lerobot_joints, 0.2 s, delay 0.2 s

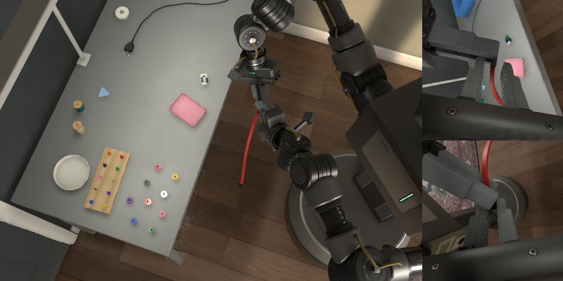R joints -3 118 33 122 -53 57 124, 364 -320 304, 5 57 -82, 65 -64 -40, 13. L joints 114 -9 -81 89 -39 10 -158, 380 -300 306, -7 -82 -57, 5 57 -82, 22. Torso joints 591. Camera 691 89 1472, -12 -30 -95, -90 44 -2
{"right_j1.pos": -2.9, "right_j2.pos": 118.4, "right_j3.pos": 33.0, "right_j4.pos": 121.8, "right_j5.pos": -52.5, "right_j6.pos": 57.4, "right_j7.pos": 123.8, "right_grip.pos": 12, "left_j1.pos": 114.4, "left_j2.pos": -9.3, "left_j3.pos": -81.1, "left_j4.pos": 88.9, "left_j5.pos": -38.9, "left_j6.pos": 10.2, "left_j7.pos": -158.0, "left_grip.pos": 20, "t1.pos": 590.8}

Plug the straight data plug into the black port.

{"right_j1.pos": -2.9, "right_j2.pos": 118.3, "right_j3.pos": 33.0, "right_j4.pos": 121.8, "right_j5.pos": -52.5, "right_j6.pos": 57.4, "right_j7.pos": 123.8, "right_grip.pos": 0, "left_j1.pos": 114.3, "left_j2.pos": -9.8, "left_j3.pos": -81.3, "left_j4.pos": 88.5, "left_j5.pos": -38.7, "left_j6.pos": 9.9, "left_j7.pos": -158.2, "left_grip.pos": 20, "t1.pos": 590.8}
